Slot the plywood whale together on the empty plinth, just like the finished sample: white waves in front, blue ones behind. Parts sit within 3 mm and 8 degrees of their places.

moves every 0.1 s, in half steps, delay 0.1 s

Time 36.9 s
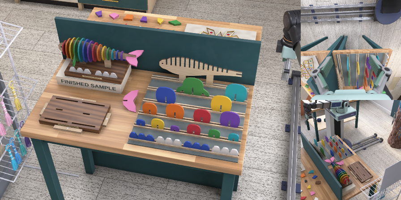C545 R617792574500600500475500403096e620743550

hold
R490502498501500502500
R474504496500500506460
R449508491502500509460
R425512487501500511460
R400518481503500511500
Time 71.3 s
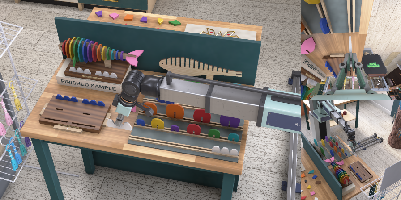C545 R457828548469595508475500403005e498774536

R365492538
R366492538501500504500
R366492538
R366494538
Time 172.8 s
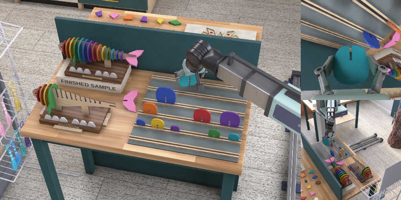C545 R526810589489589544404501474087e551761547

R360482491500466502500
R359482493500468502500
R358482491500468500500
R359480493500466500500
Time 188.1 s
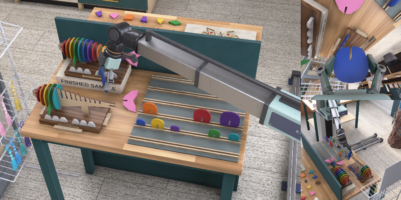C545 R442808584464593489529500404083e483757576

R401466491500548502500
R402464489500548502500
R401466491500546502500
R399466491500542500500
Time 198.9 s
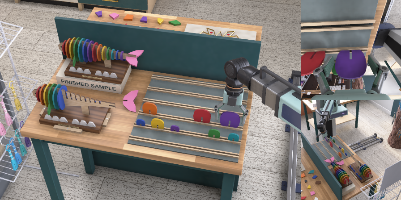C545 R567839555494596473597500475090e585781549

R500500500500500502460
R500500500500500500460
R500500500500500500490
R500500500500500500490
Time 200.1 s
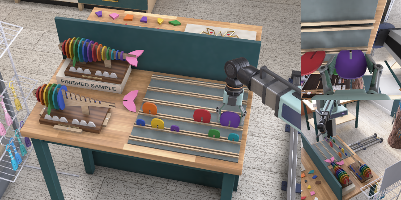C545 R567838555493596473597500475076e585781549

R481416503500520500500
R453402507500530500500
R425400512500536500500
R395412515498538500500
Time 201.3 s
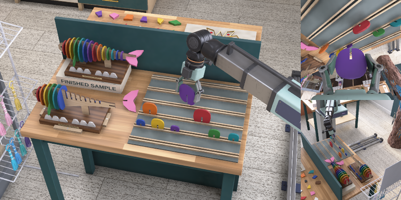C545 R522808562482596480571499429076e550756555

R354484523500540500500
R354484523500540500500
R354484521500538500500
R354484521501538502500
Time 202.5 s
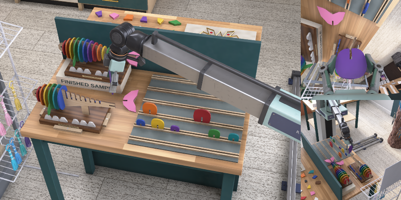C545 R453800572473596495514499401076e486748561

R354486521500540500500
R354486523500538500500
R356490521500534500500
R373502519500528500500
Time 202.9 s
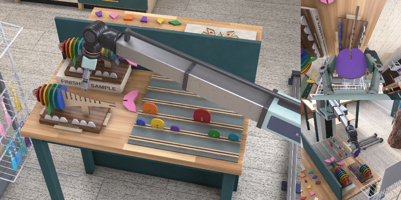C545 R426798576473596502489499401076e463746563

R397518515500520500500
R434530508501512502500
R466534506501506502500
R489528503
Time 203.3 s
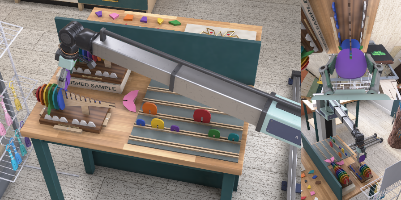C545 R409799579474596505476499403076e445747564

R498520501
hold
R500504500
hold
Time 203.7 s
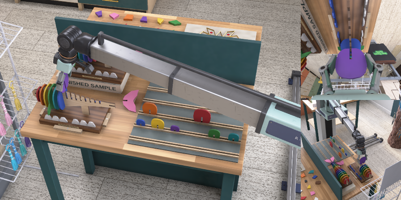C545 R406803579473596506475499403076e444751564

hold
R500506498
R502512499498500500500
R502526499
R502536500
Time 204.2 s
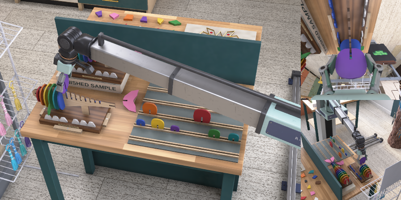C545 R406804579473596506475499403076e444751564

R502542500
R500546500
R500548500
R498548501
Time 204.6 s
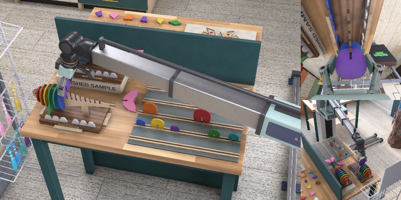C545 R406811579473596505475498403076e444757564

R498538501
R500530502
R504518499
R507512498
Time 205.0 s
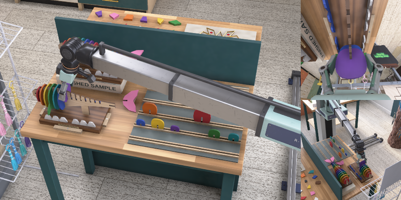C545 R406816579473596505475498403076e444762564

R502510499
R496510501
R493508502
hold
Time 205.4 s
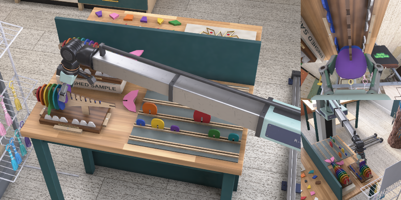C545 R406818579473596505475498403076e444764564

R496504501
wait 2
R498516501
R500528500
R500538500
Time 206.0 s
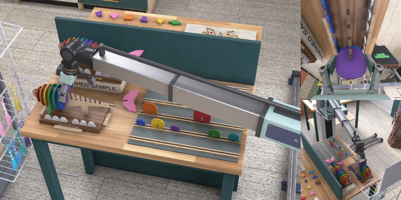C545 R406819579473596505475498403076e443764565

R500540500
R500536500
R500532500
R500526500
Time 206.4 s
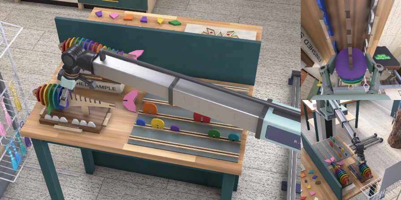C545 R406825579473596505475498403076e444769565

R500520500
hold
hold
R500502500
hold
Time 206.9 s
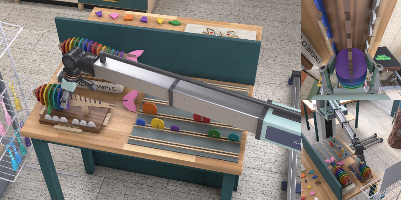C545 R406827579473596505475498403076e444772564

hold
hold
R500500500
hold
hold
hold
R500500500500500500513
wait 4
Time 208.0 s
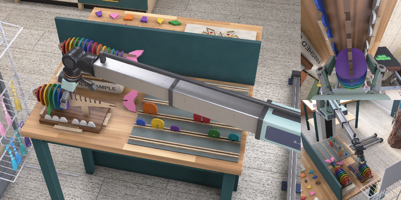C545 R406827579473596505475498403089e444772564

hold
R500488500
R500472500
R502442500
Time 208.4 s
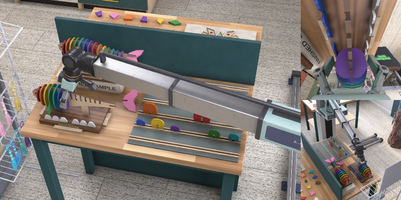C545 R406826579473596505475498403090e444772564

R511422499500502500500
R545424495500510500500
R581440490500520498492
R611470487499532498500
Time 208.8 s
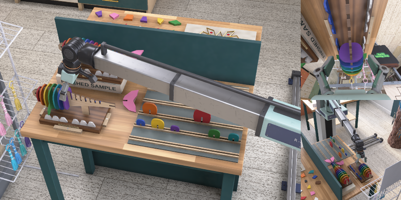C545 R408816579473596506474498404090e445762564

R624488484499540496500
R628500485499544496500
R628504483499546496500
R628504483499546498500
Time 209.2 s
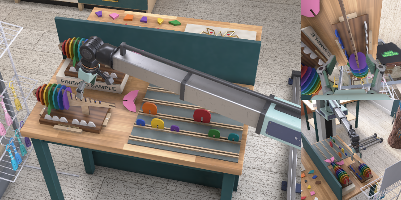C545 R430812576477597511452499412081e462759559

R628504483499548498500
R628504483497548497500
R630506484497548495500
R630506484497546495500
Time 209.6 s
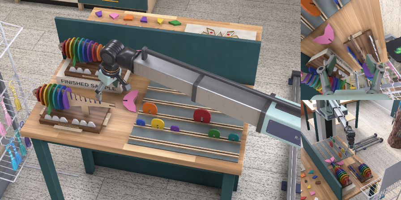C545 R451813573482597516430498429081e481759553

R630506485497546495500
R628504483497546497500
R628506483497546497500
R628506483497546497500
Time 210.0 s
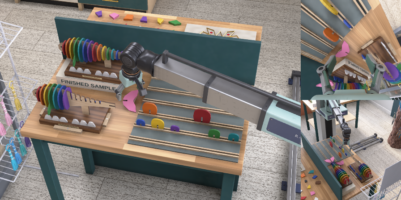C545 R469814571487598518415499447081e498760548

R628506483497546497500
R628504483497546497500
R628504483497546497500
R628504483497548497500
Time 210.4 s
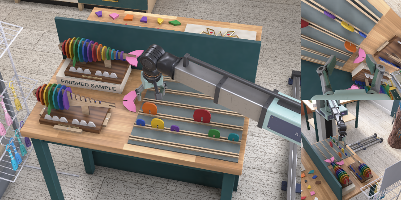C545 R490815568493598519404499471081e515760544

R628506483496548499500
R629506481496546499500
R629506481496546499500
R628506483496542499500
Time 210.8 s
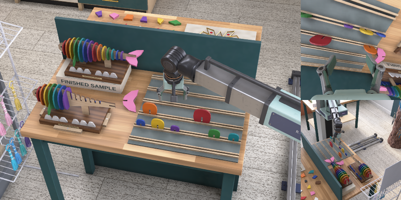C545 R514815565499598517400499500081e533761541

R624510484498538500500
R613522485498530500500
R594534487498522500500
R564540492
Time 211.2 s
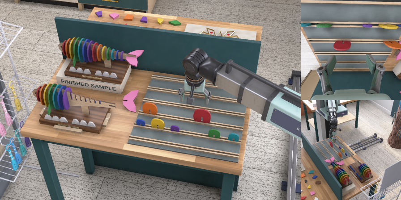C545 R532817563502599516402499520081e550762538

R534538496
R513528499
R502520499
hold
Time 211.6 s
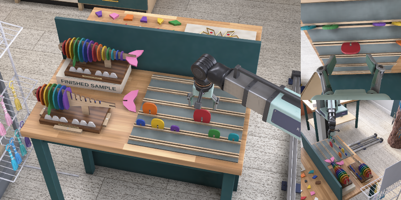C545 R541824561503599515403500525081e557767536

hold
hold
hold
R500516500
R500532500
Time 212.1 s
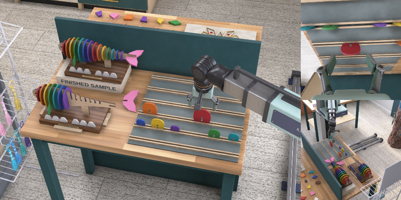C545 R540824561504599515403500525082e557768536

R500546502
R500550500
R500550500
R500550500
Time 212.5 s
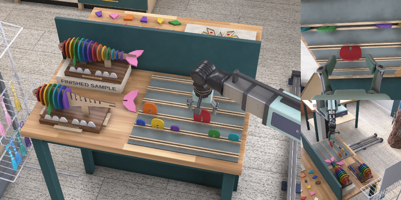C545 R540831562504599515403500525081e557773536

R500544500
R500536500
hold
R500510500
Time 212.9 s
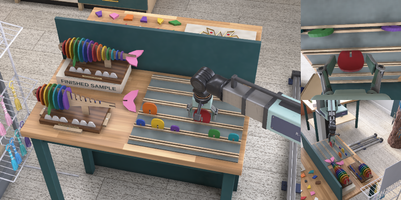C545 R540839561504599515403500525081e557780536

hold
R500500500500500500460
R500500500500500500460
R500500500500500500460
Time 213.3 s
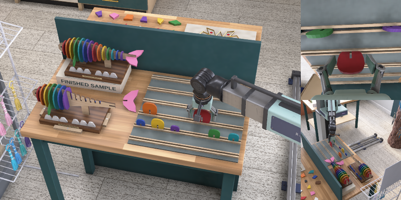C545 R540839561504599515403500525082e557781536

R500500500500500500460
R500500500500500500490
R500500500500500500490
R500500500500500500490
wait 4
R500486500
R496468501
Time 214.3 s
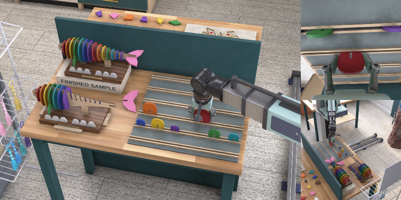C545 R540839561503599515403500525068e557781536

R476448504500490500500
R449438508500480500500
R417442510500468498500
R393450514500460500500
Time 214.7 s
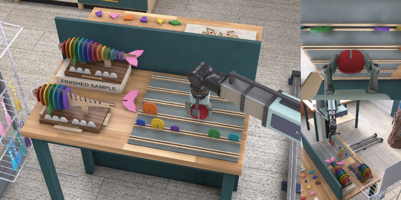C545 R536831562503599515402500519068e555775537

R379458515500454500500
R374464516500454500500
R372466515500454500500
R372468515500454500500
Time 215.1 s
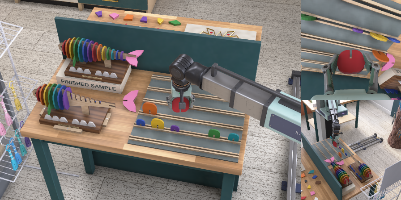C545 R517824565499599515400500494068e539769540

R372466517500452502500
R372468517501452502500
R372468517501452502500
R372468515502454500500
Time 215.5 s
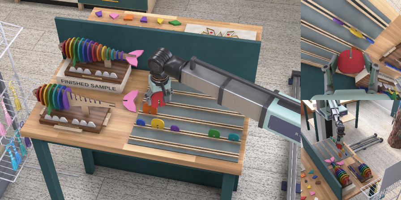C545 R496819567495599515406500467068e521764544

R372466515500454500500
R374466516500454500500
R372468515500454502500
R372468515500454502500
